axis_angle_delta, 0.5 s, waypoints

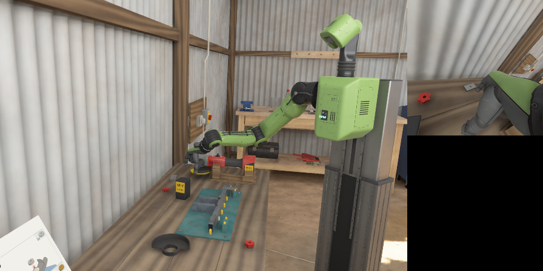R 434 -540 907, 14 -15 -98, 0 -99 15, 55, tips 15 -1 125, 15 94 125, 6 44 74, -10 41 66. Base. Camera 1203 810 1405, -52 -83 -21, -85 52 2

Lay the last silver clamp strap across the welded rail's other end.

position: 1.5 -15.9 0.9; rotation: 0.10 -0.37 -0.92 35.5; gripper: 5.5; thumb: 0.0 0.0 0.0; index: 0.0 0.1 0.0; middle: 0.0 0.0 0.0; ring: 0.0 0.0 0.0
base: 0.0 0.0 0.0
